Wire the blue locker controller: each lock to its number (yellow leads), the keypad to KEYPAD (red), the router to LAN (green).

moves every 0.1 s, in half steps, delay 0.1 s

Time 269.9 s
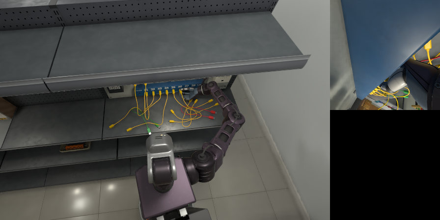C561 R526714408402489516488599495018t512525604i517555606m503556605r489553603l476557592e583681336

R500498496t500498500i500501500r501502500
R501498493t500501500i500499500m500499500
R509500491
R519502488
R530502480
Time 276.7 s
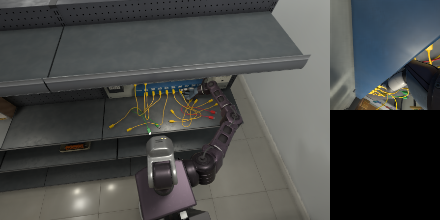C561 R526714408402489514489599497007t509532603i519552607m503552606r490543602l476545592e580682338

hold
R492492520
R490492516
R489492517
R490490521
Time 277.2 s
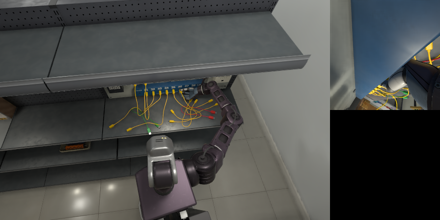C561 R525714408402489514489599497007t509532603i519552607m503552606r490543602l475545592e581682337

R490490523
R491490525
hold
hold
R488490520
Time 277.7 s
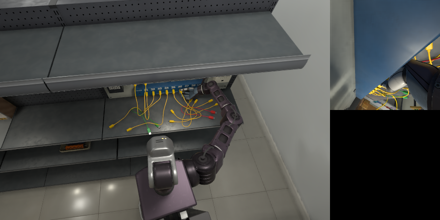C561 R525714408402489514489599497007t509532603i519552607m503552606r489544602l475545592e580682338

R485490515
R486490516
R487490518
R488490520
hold
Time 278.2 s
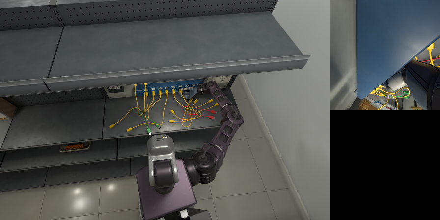C561 R525714409402489515489599497007t510532603i519552607m503552606r490544602l476545592e581682337

R487490523
hold
hold
R489492514
R493496508t507532482r501495498
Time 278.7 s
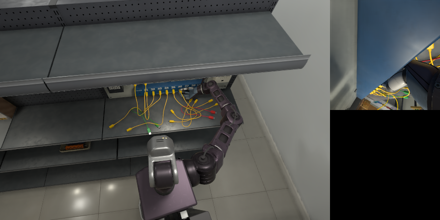C561 R525713409402490515489599497007t510533603i519552607m503553606r490544602l476545592e580682338

R495498503t505523488i498481492m501490495r500500499l501503500
R495498498t503505498i499495497m501499498r500507500l500506500
R495498498t502490501i499505499m500505499r499512501l500511500
Rt502488501i499506499m500506499r500510500l501512499
Rt502487501i499506499r500510500
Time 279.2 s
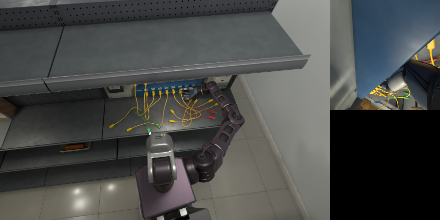C561 R525714409402489515488599498014t512528603i518555605m503555605r489552603l476553593e583682336

R498498496t500494501i500503500r501505499l501505499
hold
R502500495t500501500l500501500
R509500491i500499500m500499500
R519500488
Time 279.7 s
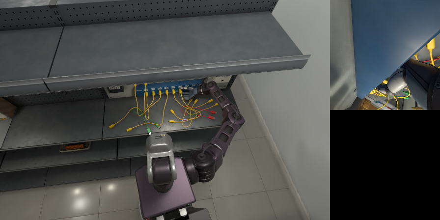C561 R525714408402488515488599498026t513520604i518559605m503559605r490559602l477560591e583682335

R530500480
R536502474
R526502477
R509500486
hold
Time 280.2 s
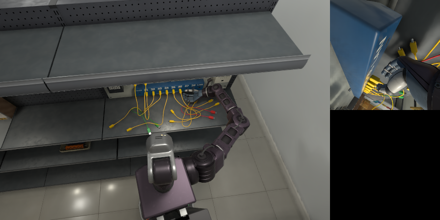C561 R532714404402488515488599498025t513520604i518558605m503558605r490559602l477560592e588681331

R496500497
hold
hold
hold
hold
hold
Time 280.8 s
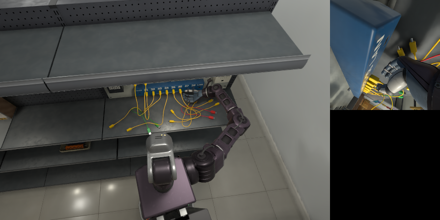C561 R532715404402488515488599498025t513520604i518558605m503558605r490559602l477560592e588681331

R505492493502500499500t500496500i500504500m500505500r500504500l500504500
R518488486503500496500
R543488471507502492500m500504500
R566490459511504487500
R587490450518508482500
R598492447519510476500
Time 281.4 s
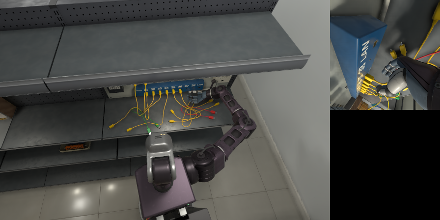C561 R540713399402493516493600503033t513517604i518562605m503563605r490563602l477564592e595678325

R604494448520512474500
R604496453521514471500
R604496457521516467500
R600494459519518463500
R601492464515520460500e519444436
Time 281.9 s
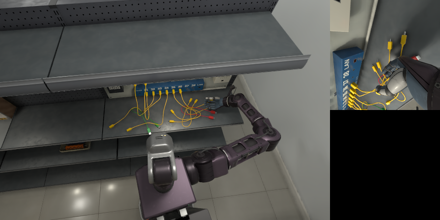C561 R569712387405514529521595521033t513516604i518562605m503563605r490563602l477564592e608659303

R602492467514522457500
R598492472507522453500
R594492476500524448500
R586490483494522445500
R577488487489520445500
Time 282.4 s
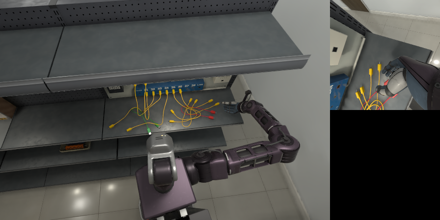C561 R595711380425546548561577520033t513516604i518562605m503563605r490563602l477564592e609645292

R569488494484518443500
R563488499481514442500
R557488502478510440500
R552488505476508440500
R546490506474506441500
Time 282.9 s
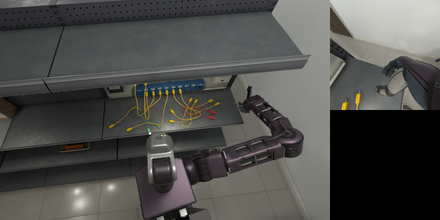C561 R612710379460579546590544504033t513516604i518562605m503563605r490563602l477564592e606638296

R540492508475504443500
R533492508478502448500e494524541
R526494507481500458500e491514539
R515496503488500472500e489500531
R510496502493498486500e491494518
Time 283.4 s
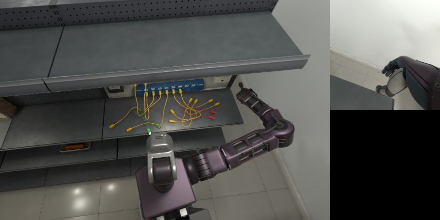C561 R624708381504596527600497497033t513516604i518562605m503563605r490563602l477564592e604641307

R503496501e496496509
R500498500e499500503
hold
hold
hold
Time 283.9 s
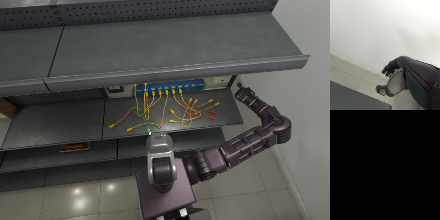C561 R625708381507596525600493498033t513516604i518562605m503563605r490563602l477564592e603640308

hold
B500501500
B501506500
B503516500
B505528500
B507539501
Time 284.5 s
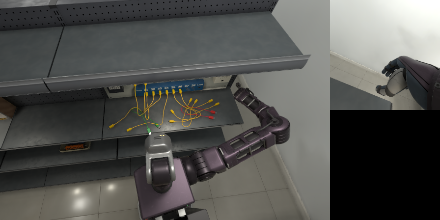C561 R622709381507596525600494498033t513516604i518562605m503563605r490563602l477564592e600640308

B509548501
B510556501
B511561501
B511565502
B512566501
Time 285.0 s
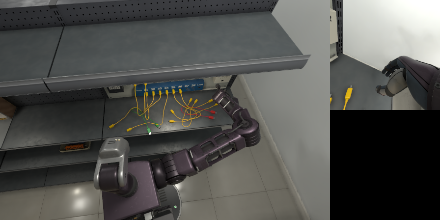C561 R592708378507596525600493498033t513516604i518562605m503563605r490563602l477564592e574640305

B511565501
B511562501
B510557501
B509551501
B508542501
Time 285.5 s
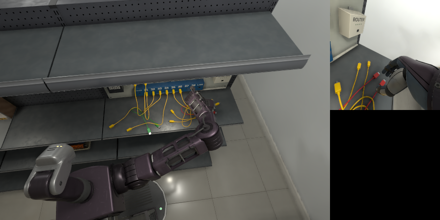C561 R556708374507596526600493498033t513516604i518562605m503563605r490563602l477564592e535640301

B506532501
B504521500
hold
hold
hold
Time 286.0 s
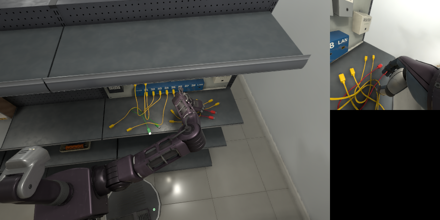C561 R546708374507596526600493499033t513516604i518562605m503563605r490563602l477564592e525640300

hold
hold
hold
R495498498
hold
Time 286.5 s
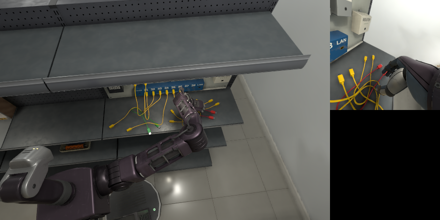C561 R546708374507596526600493499033t513516604i518562605m503563605r490563602l477564592e525640300

hold
hold
hold
R498500501513498502500
R501502502526496507500
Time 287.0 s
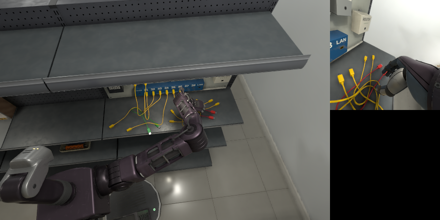C561 R546708374507596526600493499033t513516604i518562605m503563605r490563602l477564592e525640300

R504504503540492513500
R505508504551490516500
R505510509557488518500
R501516515555488519500e520530460
R497524533547490516500e522564477
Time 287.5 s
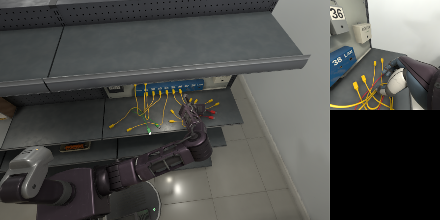C561 R547710377492578562600505506033t513516604i518562605m503563605r490563602l477564592e527639292

R493532551532494510500e515578503
R488528563501502497500e503582537
R487522561468510485500
R483520554447514480500
R483520545442512483500
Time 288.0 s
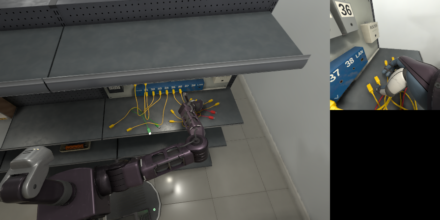C561 R545717391494579561600503505033t513516604i518562605m503563605r490563602l477564592e529662298

R484518538447512485500
R486514530455510487500
R487512523465508489500e448536570
R490508516476506492500e461504554
R496504509486502494500e476490537
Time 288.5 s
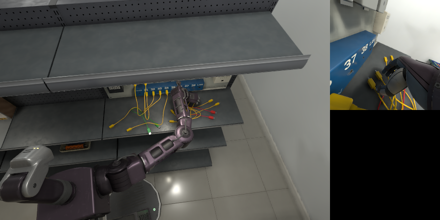C561 R543721397506595530600495498033t513516604i518562605m503563605r490563602l477564592e518677314

R498502505e487496518
R498504501
hold
hold
R499498498
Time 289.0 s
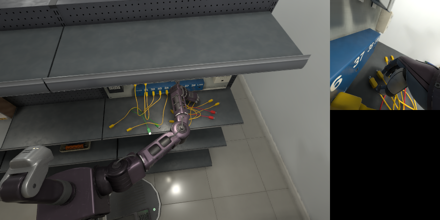C561 R542722399507596526600493498033t513516604i518562605m503563605r490563602l477564592e515676319

R499498498500502500500
hold
hold
R499510503t500504500i500496500m500496500r500496500l500497500
R500520509t500505500i500497500m500499500
R500528513t500503500i500497500m500497500l500497500
